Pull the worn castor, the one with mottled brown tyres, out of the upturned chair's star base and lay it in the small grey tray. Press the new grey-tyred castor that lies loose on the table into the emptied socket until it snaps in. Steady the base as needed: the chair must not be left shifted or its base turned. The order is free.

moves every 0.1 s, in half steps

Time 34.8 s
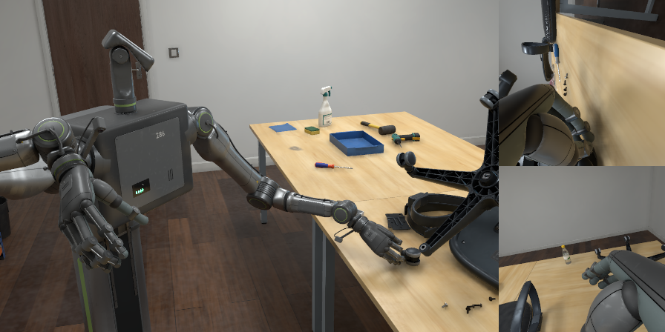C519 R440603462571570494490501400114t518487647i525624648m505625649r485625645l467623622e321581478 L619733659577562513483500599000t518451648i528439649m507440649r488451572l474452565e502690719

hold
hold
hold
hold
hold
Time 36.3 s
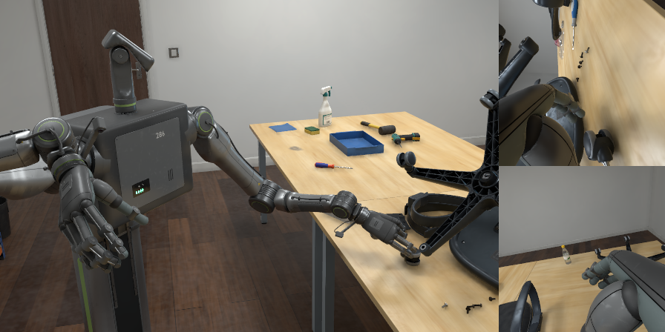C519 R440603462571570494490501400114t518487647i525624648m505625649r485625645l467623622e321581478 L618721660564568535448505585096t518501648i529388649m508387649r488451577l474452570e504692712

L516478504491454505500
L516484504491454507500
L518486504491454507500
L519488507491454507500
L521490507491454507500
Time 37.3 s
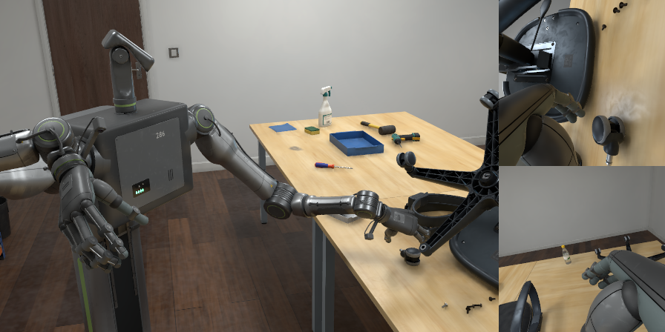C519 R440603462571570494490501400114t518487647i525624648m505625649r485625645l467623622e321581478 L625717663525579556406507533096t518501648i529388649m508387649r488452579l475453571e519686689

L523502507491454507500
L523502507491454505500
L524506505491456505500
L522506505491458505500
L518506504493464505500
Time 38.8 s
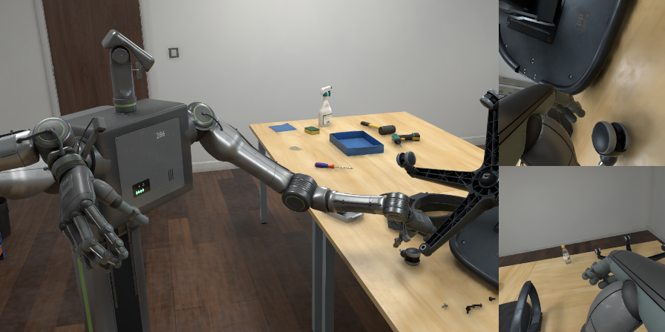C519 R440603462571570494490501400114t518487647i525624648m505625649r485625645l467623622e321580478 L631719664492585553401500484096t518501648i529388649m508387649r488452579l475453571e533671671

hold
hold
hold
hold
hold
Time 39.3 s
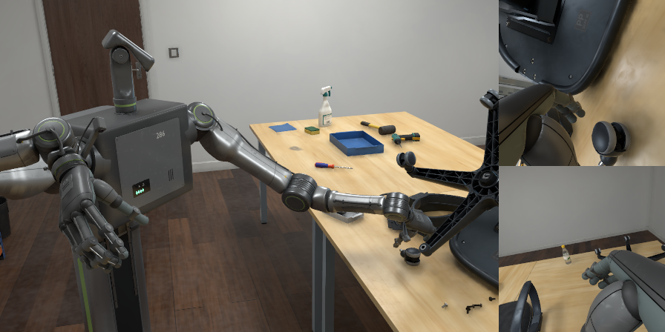C519 R440603462571570494490501400114t518487647i525624648m505625649r485625645l467623622e321580478 L631719664492585553401500484096t518501648i529388649m508387649r488452579l475453571e533671671

hold
hold
hold
hold
hold
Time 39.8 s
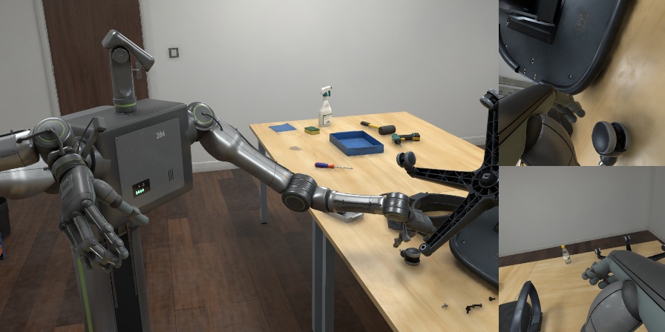C519 R440603462571570494490501400114t518487647i525624648m505625649r485625645l467623622e321580478 L631719664492585553401500484096t518501648i529388649m508387649r488452579l475453571e533671671

hold
hold
hold
hold
hold
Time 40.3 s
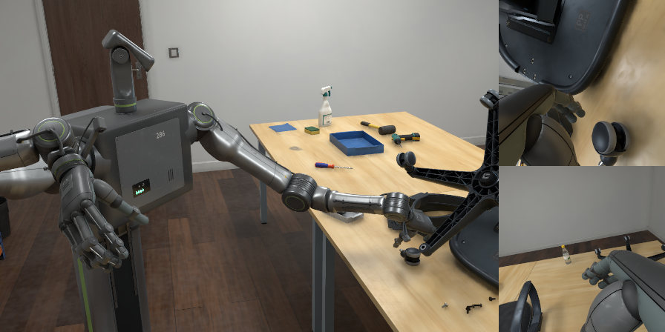C519 R440603462571570494490501400114t518487647i525624648m505625649r485625645l467623622e321580478 L631719664492585553401500484096t518501648i529388649m508387649r488452579l475453571e533671671

hold
hold
hold
hold
hold
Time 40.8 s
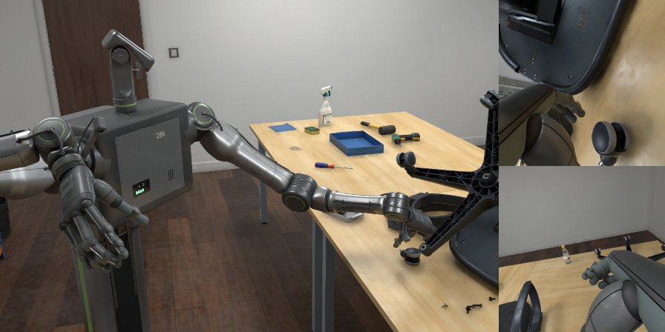C519 R440603462571570494490501400114t518487647i525624648m505625649r485625645l467623622e321580478 L631719664492585553401500484096t518501648i529388649m508387649r488452579l475453571e533671671

hold
hold
L501518496t500497500i500505500m500503500
L501540492t500495500i500506500m500505500
L502558488t500495500i500506500
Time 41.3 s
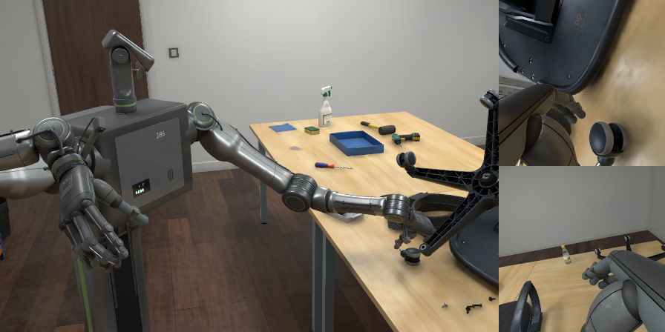C519 R440603462571570494490501400114t518487647i525624648m505625649r485625645l467623622e321580478 L632722663492585553401500484089t518498648i529392649m507390649r488452579l475453571e533671669

L502560488t500495500i500506500m500505500
L499550492498498500500t500495500i500506500m500505500
L499540496t500495500i500506500m500505500
L498524500t500496500i500506500m500505500
Lt500496500i500506500m500505500
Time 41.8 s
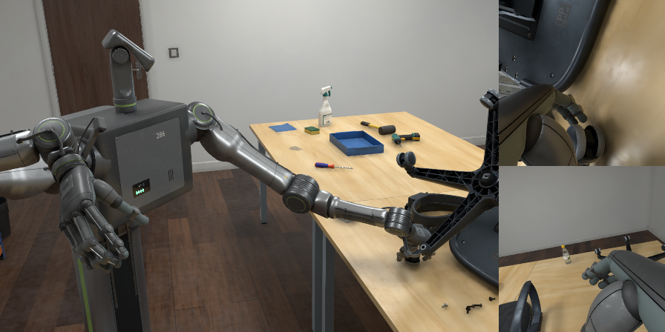C519 R440603462571570494490501400114t518487647i525624648m505625649r485625645l467623622e321580478 L632732661491585552402500483073t518491648i529402649m507398649r488452579l475453571e533669664

L498502502t500496500i500505500m500505500
Lt500496500i500505500m500505500
Lt500496500i500505500m500505500
Lt500495500i500505500m500505500
Lt500496500i500505500m500505500
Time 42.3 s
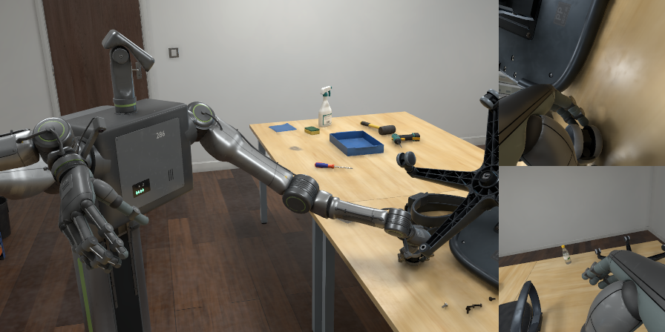C519 R440603462571570494490501400114t518487647i525624648m505625649r485625645l467623622e321580478 L632733661491585552401500483059t518485648i529410649m507406649r488452579l475453571e533669664

Lt500496500i500505500m500506500
Lt500496500i500505500m500506500
Lt500501500i500501500m500500499
Lt500493500i499501500m500503499r500500499
Lt501486498i499504499m500506498r500500496l500500497
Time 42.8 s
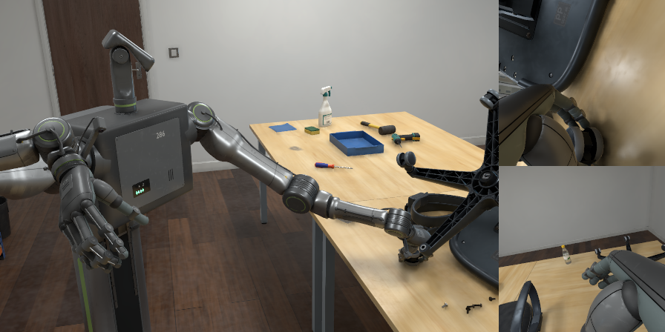C519 R440603462571570494490501400114t518487647i525624648m505625649r485625645l467623622e321580478 L632733661491585552401500483054t518483648i528414649m507410649r488452578l475453571e533669664

Lt501480497i499507499m500509498l501500497
Li499508499r500500496l501499497
Lt501482497i499510498m500511497r500500497l501499497
Lr500500497l501499497
Lr500500497l500500497
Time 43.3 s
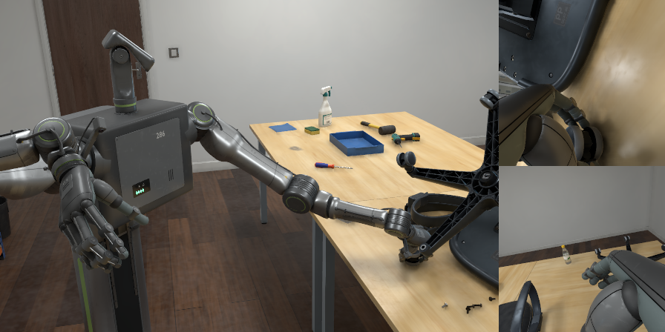C519 R440603462571570494490501400114t518487647i525624648m505625649r485625645l467623622e321580478 L632733661491585552401500483051t518481648i528415649m508410649r489452573l475452565e533669664

Lm500510498r500499497l500500497
Lr500499497
Lr499499497l500499498
hold
Lr499499498l500499499
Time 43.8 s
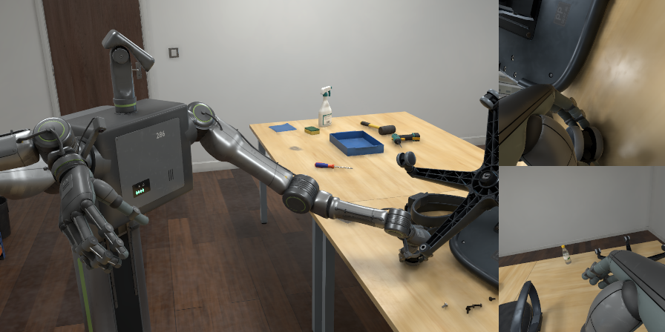C519 R440603462571570494490501400114t518487647i525624648m505625649r485625645l467623622e321580478 L632733661491585552401500483051t518481648i528415649m508410649r488451568l474451562e533669664

hold
hold
Lr500498499l500499499
hold
hold
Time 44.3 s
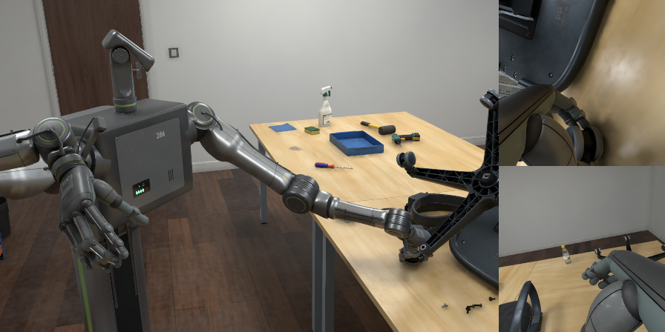C519 R440603462571570494490501400114t518487647i525624648m505625649r485625645l467623622e321580478 L632733661491585552401500483051t518481648i528415649m508410649r488449567l474450560e533669664

hold
hold
hold
hold
hold
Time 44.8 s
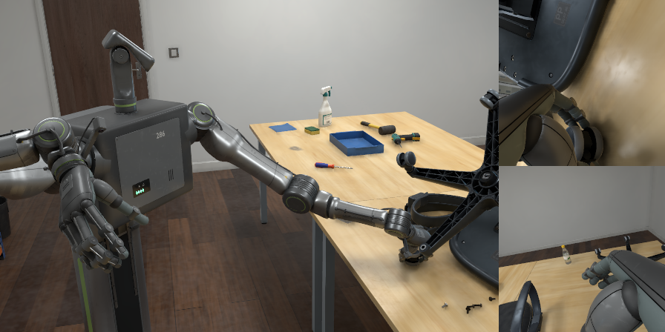C519 R440603462571570494490501400114t518487647i525624648m505625649r485625645l467623622e321580478 L632733661491585552401500483051t518481648i528415649m508410649r488449566l474450560e533669664

hold
hold
hold
hold
hold
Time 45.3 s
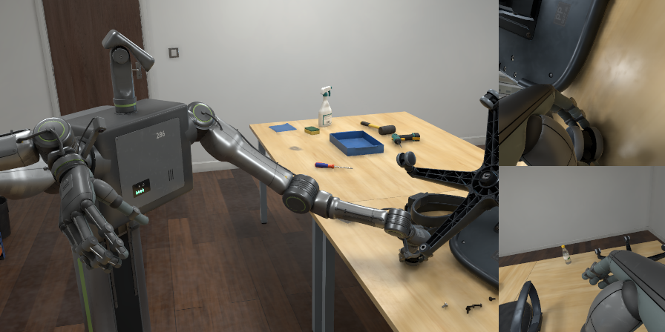C519 R440603462571570494490501400114t518487647i525624648m505625649r485625645l467623622e321580478 L632733661491585552401500483051t518481648i528415649m508410649r488449566l474450560e533669664

hold
hold
hold
hold
hold
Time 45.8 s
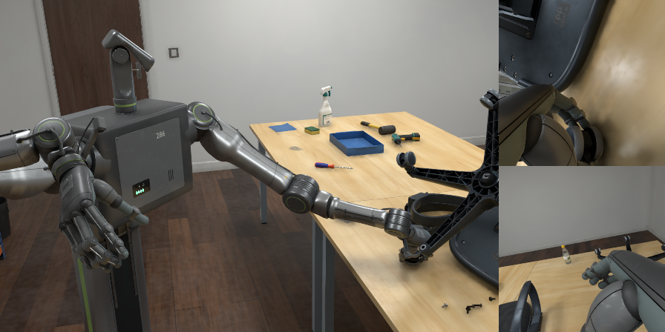C519 R440603462571570494490501400114t518487647i525624648m505625649r485625645l467623622e321580478 L632733661491585552401500483051t518481648i528415649m508410649r488449566l474450560e533669664

hold
hold
hold
hold
hold
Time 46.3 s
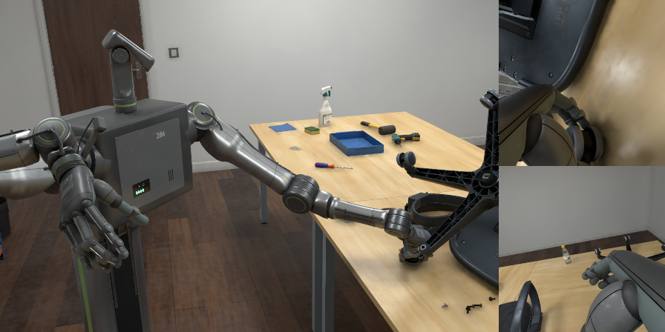C519 R440603462571570494490501400114t518487647i525624648m505625649r485625645l467623622e321580478 L632733661491585552401500483051t518481648i528415649m508410649r488449566l474450560e533669664

hold
hold
hold
L492478503
L484458502498502498500
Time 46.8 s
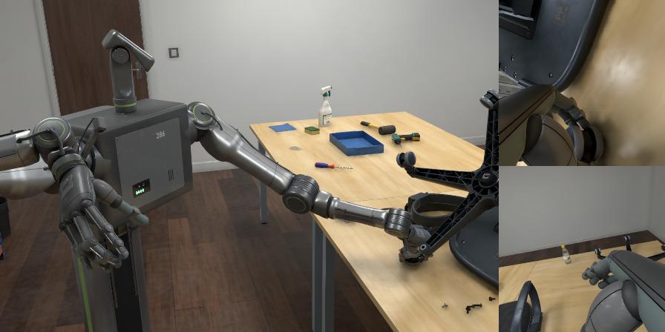C519 R440603462571570494490501400114t518487647i525624648m505625649r485625645l467623622e321580478 L632732661491585552401500483051t518481648i528415649m508410649r488449566l474450560e533670664

L478444499491506495500
L474442497483510490500
L471440490476514487500
L468432484472518484500
L465426475468520482500
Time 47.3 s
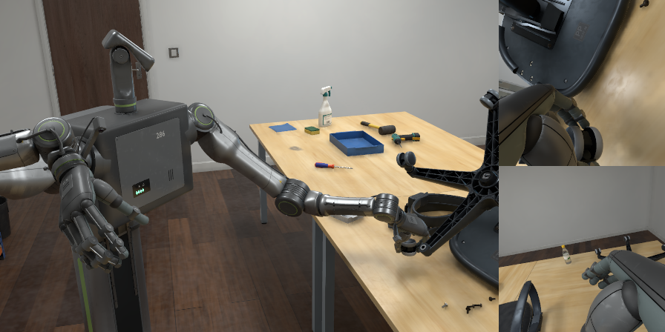C519 R440603462571570494490501400114t518487647i525624648m505625649r485625645l467623622e321580478 L627721659501591542401506490051t518481648i528415649m508410649r488449566l474450560e527679679

L462420467464522481500
L459420460462522481500
L458418452462522481500
L456420448462522481500
L457420442462522481500
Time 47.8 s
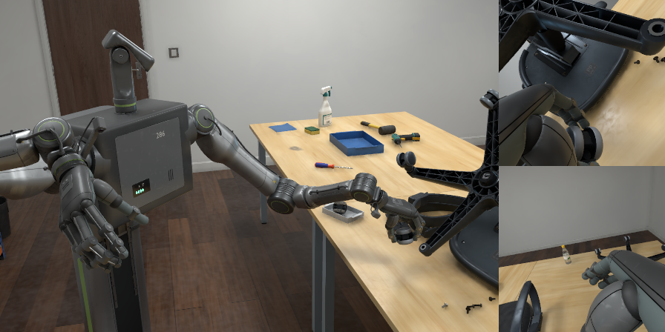C519 R440603462571570494490501400114t518487647i525624648m505625649r485625645l467623622e321581478 L620705649519597516402519502051t518481648i528415649m508410649r488449566l474450560e520684694

L460422438462522481500
L462424435462522481500
L464426433462522481500
L464430433462522479500t500481497
L467434431462522479500
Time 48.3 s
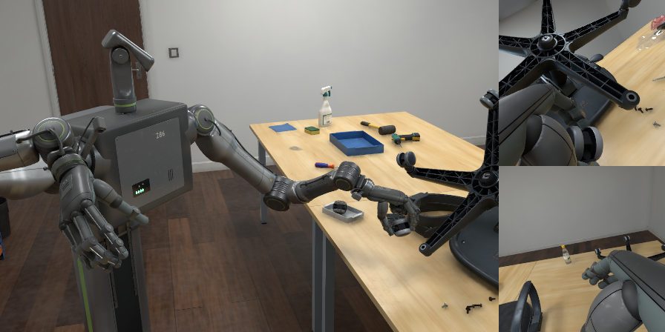C519 R440603462571570494490501400114t518487647i525624648m505625649r485625645l467623622e321581478 L613690635533593487407535511051t518481648i528415649m508410649r488449566l474450560e517685702

L470442434462522479500
L475446432462522479500
L478452435462522479500
L482458437462522479500
L487464442462524479500
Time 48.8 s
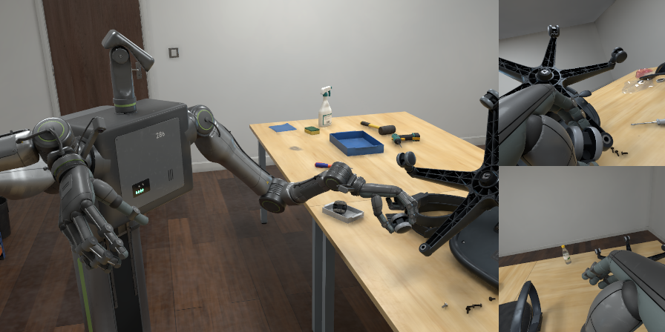C519 R440603462571570494490501400114t518487647i525624648m505625649r485625645l467623622e321581478 L608678619542581458415551513051t517481648i528415649m508410649r488449566l474450560e513688704

L493472447462524479500
L498482451462522479500
L508492455466520481500
L520502456474516486500
L531512462481510489500
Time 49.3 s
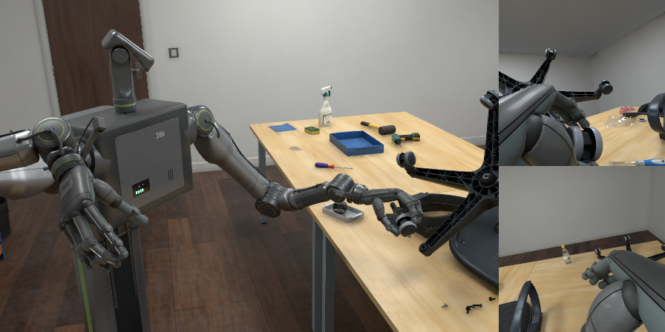C519 R440603462571570494490501400114t518487647i525624648m505625649r485625645l467623622e321581478 L608674607543562434425565512051t517481648i528415649m508410649r488449566l474450560e510691702

L536522472
L532526486
hold
L508506501
hold
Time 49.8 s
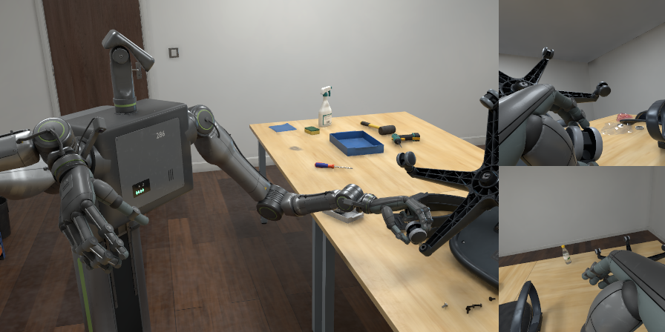C519 R440603462571570494490501400114t518487647i525624648m505625649r485625645l467623622e321581478 L614678603543558430427567510051t517481648i528415649m508410649r488449566l474450560e511691697

Lt502481497m499510497
hold
hold
hold
hold
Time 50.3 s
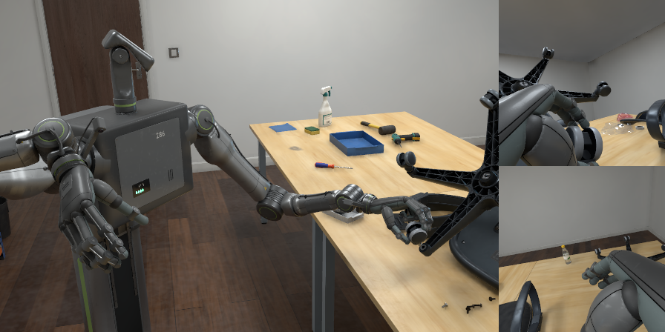C519 R440603462571570494490501400114t518487647i525624648m505625649r485625645l467623622e321581478 L614678603543558430426567510050t518481648i528415649m507411649r488449566l474450560e511691697

hold
hold
hold
hold
hold
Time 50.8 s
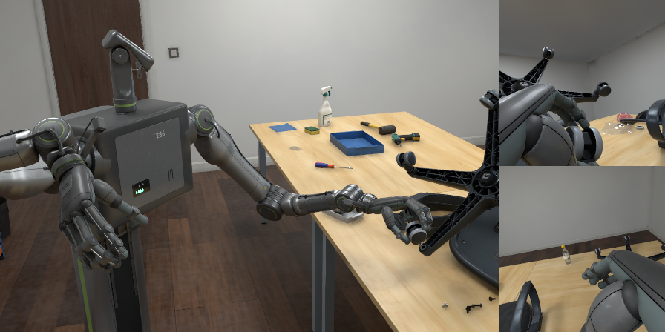C519 R440603462571570494490501400114t518487647i525624648m505625649r485625645l467623622e321581478 L614678603543558430426567510050t518481648i528415649m507411649r488449566l474450560e511691697

hold
L500502500498504498500
L502504502497506496500
L504504503
L503502504496502497500
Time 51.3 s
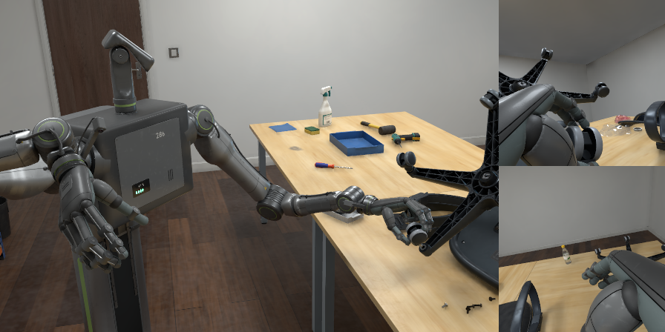C519 R440603462571570494490501400114t518487647i525624648m505625649r485625645l467623622e321581478 L614679603542556429428568511050t518481648i528415649m507411649r488449566l474450560e511691697

L503502504
hold
L504502503
L504502503
L505504505
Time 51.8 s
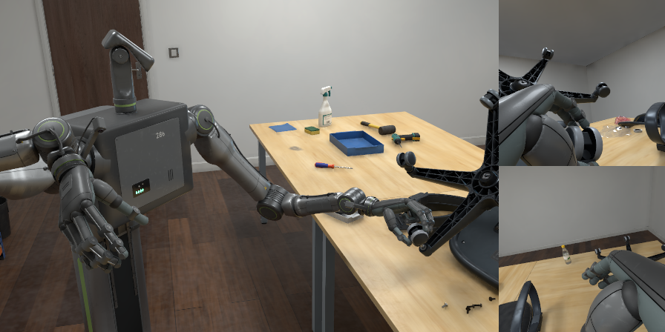C519 R440603462571570494490501400114t518487647i525624648m505625649r485625645l467623622e321581478 L615680603542555428428569510050t518481648i528415649m507411649r488449566l474450560e511691697

L505506505
L507508507
L507508505
L509508505
L509508505
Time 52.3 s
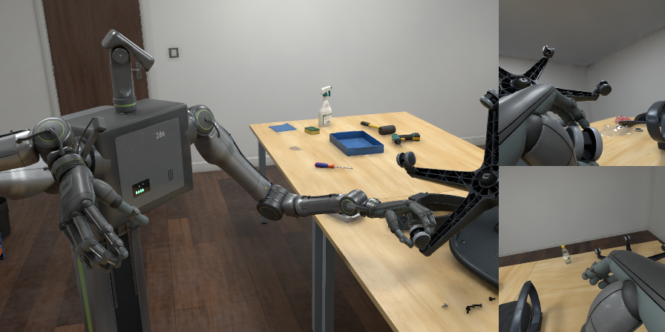C519 R440603462571570494490501400114t518487647i525624648m505625649r485625645l467623622e321581478 L617682604542555428428569510050t518481648i528415649m507411649r488449566l474450560e511691697

L509508507
L507508507
L507506507
L507506505
L507506505
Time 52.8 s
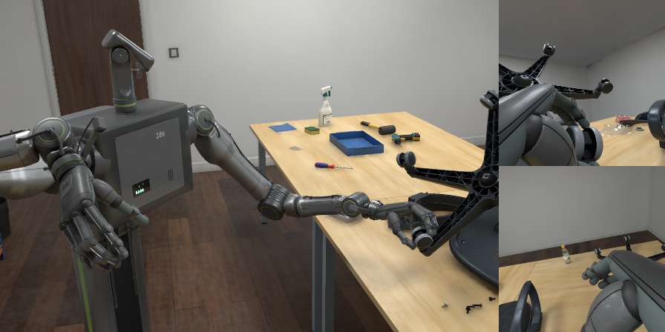C519 R440603462571570494490501400114t518487647i525624648m505625649r485625645l467623622e321581478 L619683604542555428428569510050t519481648i528415649m507411649r488449566l474450560e512690697

L498498502
Lm500508499
hold
hold
hold
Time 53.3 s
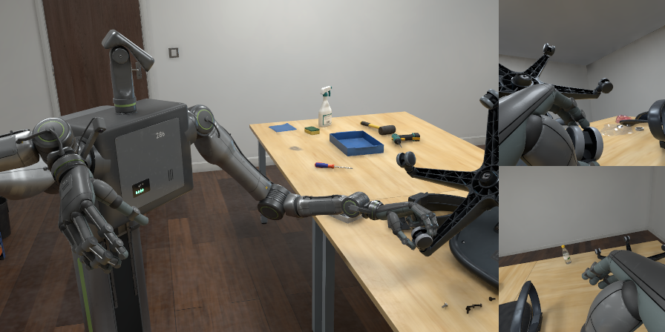C519 R440603462571570494490501400114t518487647i525624648m505625649r485625645l467623622e321581478 L619683604542555428428569510051t519481648i528415649m507411650r488449566l474450560e512690697

hold
hold
hold
hold
L500500502
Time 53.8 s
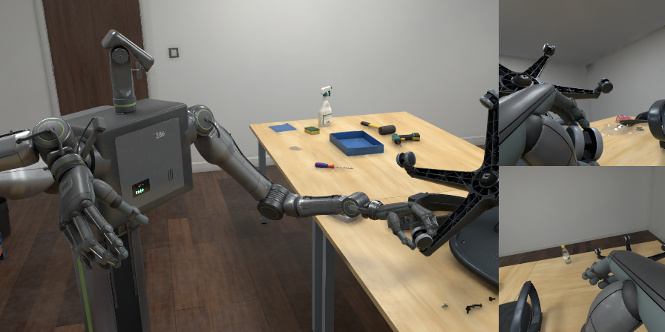C519 R440603462571570494490501400114t518487647i525624648m505625649r485625645l467623622e321581478 L619683604542555428428569510051t518481648i528415649m507411650r488449566l474450560e512690697

L501502504t501471494i499514497m500514496r500500501l501501501
L503506504t502460489i498519495m500520494
L505508507t502459489
L507514509t502458488i497521495m500521493r500500499l500499500
L511522511
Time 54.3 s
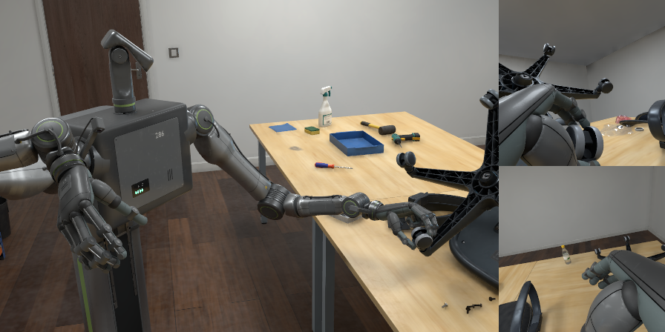C519 R440603462571570494490501400114t518487647i525624648m505625649r485625645l467623622e321581478 L619684604542555428428569510049t520480648i529415649m507411649r488449567l474451561e512690697

L515526512
L515530512
L513528512t497460488
L509522509t499460488
R503498504 L501506504
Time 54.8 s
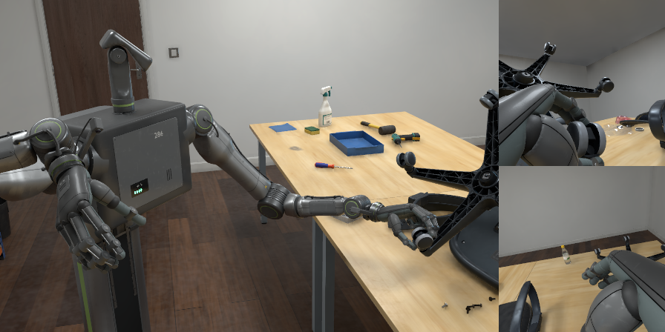C519 R439603461571570494490501400114t518487647i525624648m505625649r485625645l467623622e322582477 L620685605542554427428569510048t526478647i529412650m508412649r488449567l474450561e513690696

L494492497
L489482492
L487478492
L489478494
R492496503
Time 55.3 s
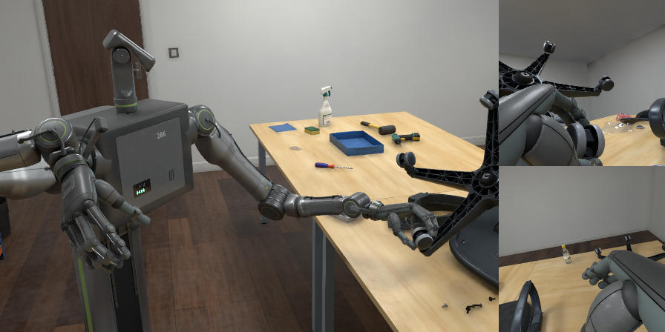C519 R441603462571570494490501400114t518487647i525624648m505625649r485625645l467623622e321580478 L620685605542556429427568510049t522479648i529413650m507412650r488449567l474450561e512691697

Lt502460488i497522494
hold
hold
hold
L490490513501502496500
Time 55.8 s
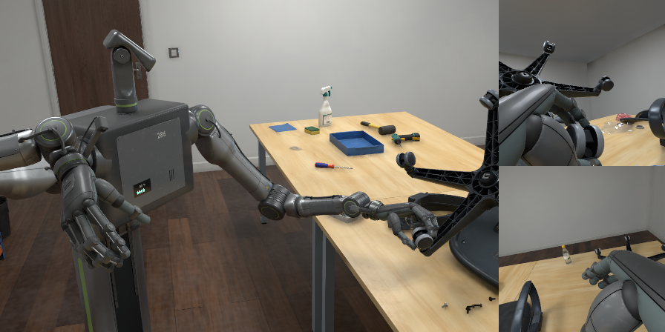C519 R441603462571570493490501400114t518487647i525624648m505625649r485625645l467623622e321581478 L619684605542556429427567510049t521479648i529414650m506411650r488449567l474450561e512690697

L490496531502504498500t504459488m500521492
L483496550504506499500
R490498501 L479494566506508499500
L477490580508510501500
R494498501 L478484592510512503500
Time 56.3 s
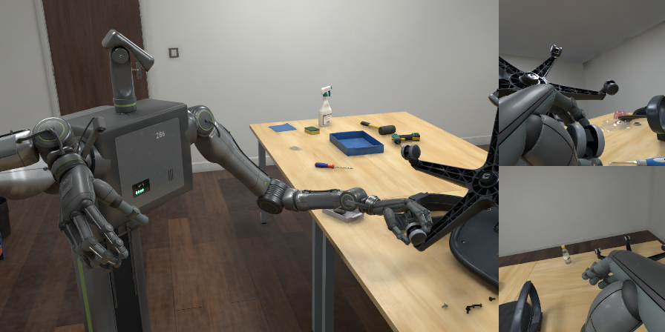C519 R440603462571570494490501400114t518487647i525624648m505625649r485625645l467623622e321581478 L617684614539558429428567515048t523479648i529413650m506412650r488449567l474450561e511688707

L480478604512512504500
L483470611514514504500t503459488m501520493
L489464616514514504500
L495458614514514504500
L503452613512514504500
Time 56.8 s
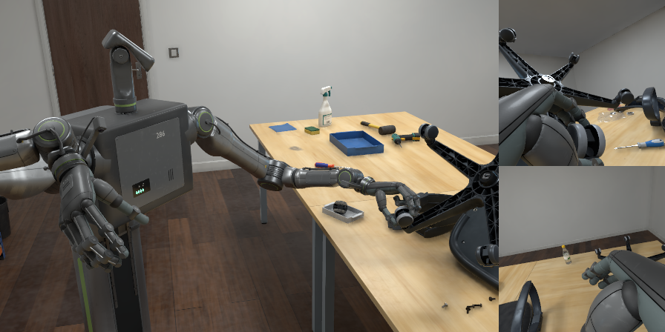C519 R441603462571570494490501400114t518487647i525624648m505625649r485625645l467623622e321581478 L614679637531566431428563528048t524480648i529414649m507413649r488449567l474450561e512674731

L508448610511514506500
R494500499 L516442607511514506500
L521438604513514506500
L529432599514514504500
L534428595512512504500
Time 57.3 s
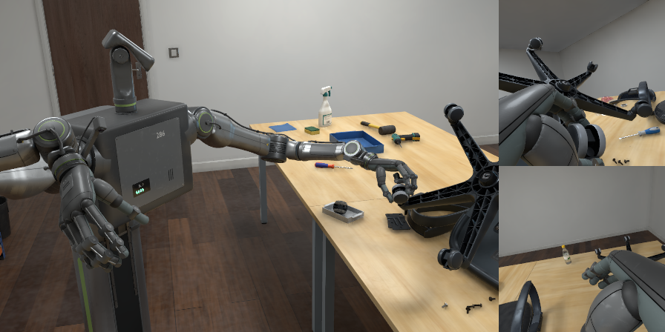C519 R440603462571570494490501400114t518487647i525624648m505625649r485625645l467623622e322581478 L617669659521573435429557541048t525480648i529414649m507413649r488449567l474450561e516653747

L541424588512512504500
L546422583511512506500
L547424571511512506500
L547428561512512504500
L544438548510510503500
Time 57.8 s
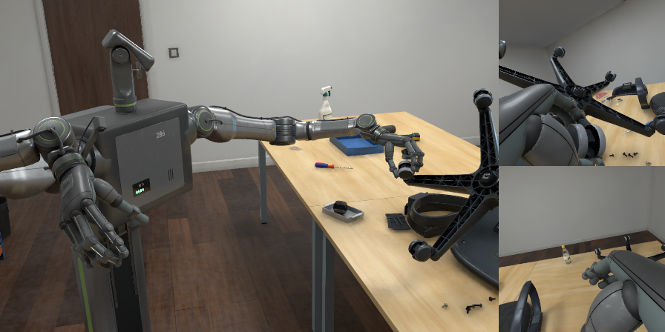C519 R440603462571570493490501400114t518487647i525624648m505625649r485625645l467623622e322581478 L627654676513579440432551552048t525480648i529414649m507413649r488449567l474450561e524637747

L539444537508508503500
L531456526506506503500
L524466517506504503500
L513480508
hold
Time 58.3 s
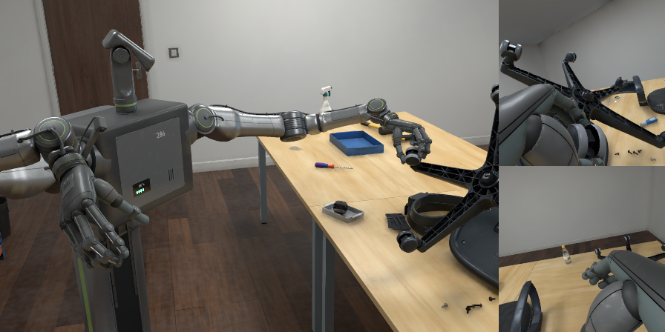C519 R441603462571570493490501400114t518487647i525624648m505625649r485625645l467623622e322581478 L633646682509582443433548557048t525480648i529414649m507413649r488449567l474450561e532631739

L498496498500500500500
hold
hold
hold
L498498498t501478496i498511498m500509497
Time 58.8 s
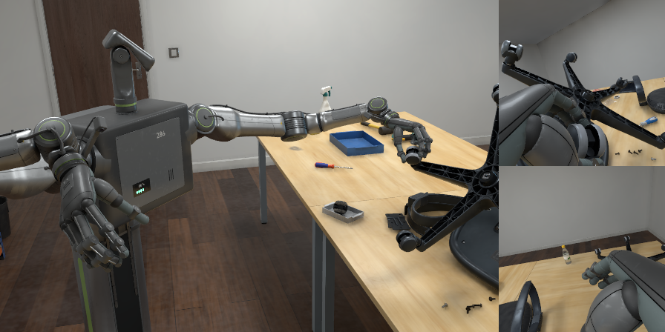C519 R441603462571570493490501400114t518487647i525624648m505625649r485625645l467623622e321581478 L634645683509582443434548558048t525480648i529414649m507413649r488449567l474450561e532630739

L498498502t499500500i500501500m500501500
Lt500501500i500499500m500499500
hold
Lt500499500i500499500m500499500
L496496499t500500499i500499500m500499500
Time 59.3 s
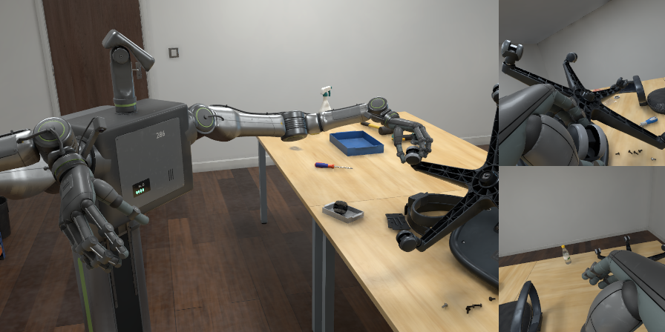C519 R440603462571570494490501400114t518487647i525624648m505625649r485625645l467623622e321581478 L634645683509582443433548558053t525483648i528412650m507412649r488449567l474450561e532630739

L486486496t499503500i500495500m500495500r500500501
L475476491t496505500i500492500m501491500r500503504l500500503
L459464487t494507500i500490500m501490500r500502508l501503506
L446454483t495507500i500490500m501490500r500500505l501503507
L428446476t497508500i500490500m500491500r500500503
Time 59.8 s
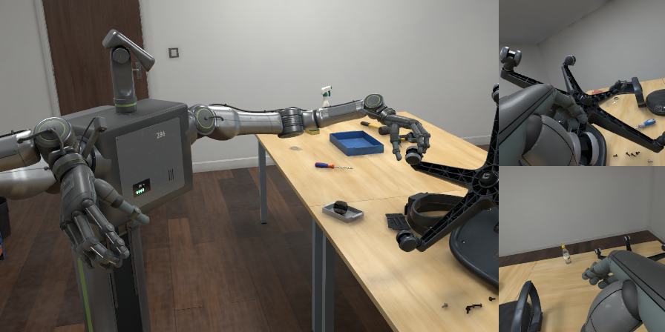C519 R441603462571570494490501400114t518487647i525624648m505625649r485625645l467623622e322581478 L629641681509582443433548557072t520490648i528400650m508400649r488451574l474453567e528628745

L413444470t498509500i500490500m500490500r500500502
L406448465t499510500i500490500m500490500r500500502l500500502
L404452465t499509500i500491500m500491500r500500502
L411460468r500500502
L425470472t500502500r500500502l501500501
